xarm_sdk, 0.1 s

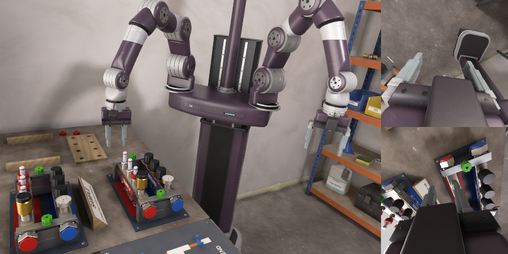R 444 -255 157, 1 1 -100, -63 77 0, 40. L 242 417 226, 0 0 -100, 0 -100 0, 94. Base. Camera 1235 276 600, -88 -29 -36, -35 93 10
right.set_servo_cartesian([444.3, -254.7, 156.8, 180.0, 0.6, -140.6])
right.set_gripper_position(362)
left.set_servo_cartesian([241.9, 416.6, 226.3, 179.8, 0.0, 0.0])
left.set_gripper_position(850)
base.move(0.0, 0.0, 0.0)

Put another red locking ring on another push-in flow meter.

right.set_servo_cartesian([410.9, -308.7, 144.0, 180.2, -0.1, -139.1])
right.set_gripper_position(389)
left.set_servo_cartesian([241.8, 416.6, 226.4, 179.8, 0.0, 0.0])
base.move(0.0, 0.1, 0.0)
